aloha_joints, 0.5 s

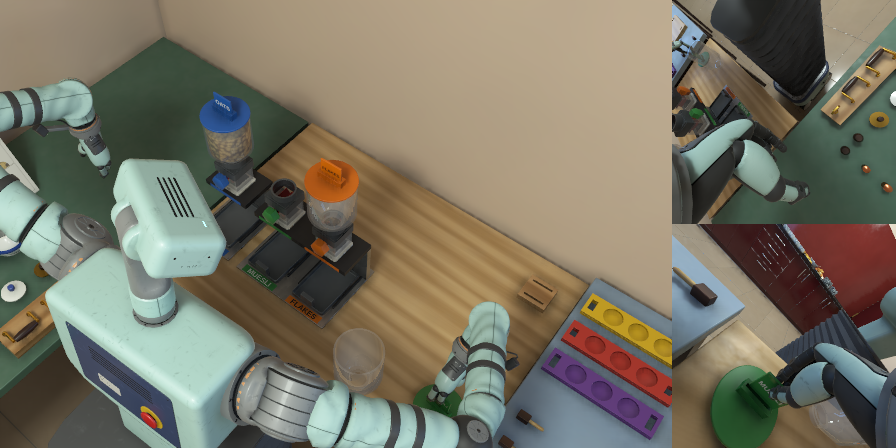R joints 38 63 -44 83 148 -139 -91, 362 -377 73, -6 6 -100, -97 22 7, 0, tips 13 33 105, 17 46 105, 3 46 105. L joints 53 128 -62 121 139 -76 -66, 291 498 287, 7 54 -84, 4 84 55, 31, tips 13 -9 104, 12 -69 105, 5 -37 62. Torso joints 241. Base. Camera -247 -555 1478, 48 35 -80, 58 -81 -1
[0.926, 2.235, -1.088, 2.120, 2.418, -1.327, -1.144, 0.39, 0.013, -0.009, 0.104, 0.012, -0.069, 0.105, 0.005, -0.037, 0.062, 0.669, 1.093, -0.763, 1.452, 2.589, -2.427, -1.581, 0.00, 0.013, 0.033, 0.105, 0.017, 0.046, 0.105, 0.003, 0.046, 0.105, 0.241, 0.000, 0.000, 0.000]

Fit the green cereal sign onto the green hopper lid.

[0.925, 2.235, -1.088, 2.120, 2.417, -1.327, -1.144, 0.39, 0.013, -0.009, 0.105, 0.012, -0.069, 0.105, 0.005, -0.037, 0.062, 0.623, 1.088, -0.706, 1.422, 2.591, -2.419, -1.676, 0.00, 0.013, 0.041, 0.102, 0.017, 0.041, 0.103, 0.003, 0.043, 0.104, 0.241, 0.000, 0.000, 0.000]
